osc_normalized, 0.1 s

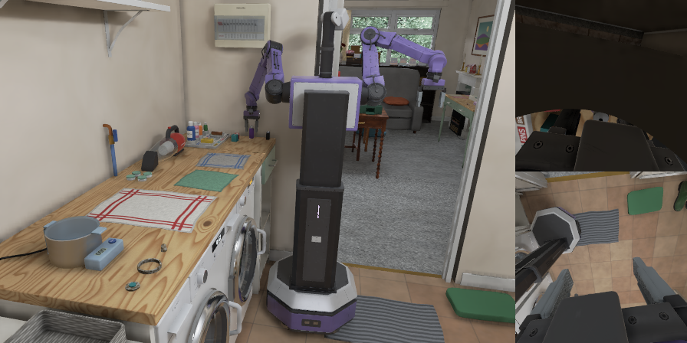R 76 -515 1210, 0 0 -100, 0 -100 0, 94. L 428 410 962, 1 0 -100, -10 -99 0, 52. Base. Camera -1886 112 1509, 94 10 -33, 11 -99 1

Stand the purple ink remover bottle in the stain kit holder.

[0.000, 0.000, 0.000, 0.000, 0.000, 0.000, -1.00, 0.000, -0.001, -0.002, 0.000, 0.000, 0.000, -0.11, 0.000, 0.000, 0.000]
